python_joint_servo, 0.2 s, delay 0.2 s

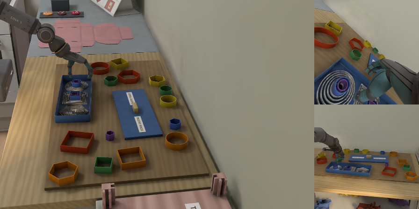R joints 88 29 70 114 -38 20 12, 490 -166 942, 3 3 -100, 99 -16 3, 59, tips 12 3 104, 18 76 105, 3 75 105. Torso joints 517. Base. Camera 513 -1652 1661, 17 85 -50, 98 -18 3
arm.servo_j([1.530, 0.508, 1.215, 1.995, -0.666, 0.358, 0.204])
arm.gripper.move(0.059)
arm.move_thumb(0.012, 0.003, 0.104)
arm.move_index(0.018, 0.076, 0.105)
arm.move_middle(0.003, 0.075, 0.105)
torso.move(0.517)
base.move(0.000, 0.000, 0.000)

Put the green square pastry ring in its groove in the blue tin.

arm.servo_j([1.374, 0.421, 0.944, 1.900, -0.652, 0.311, 0.490])
arm.gripper.move(0.060)
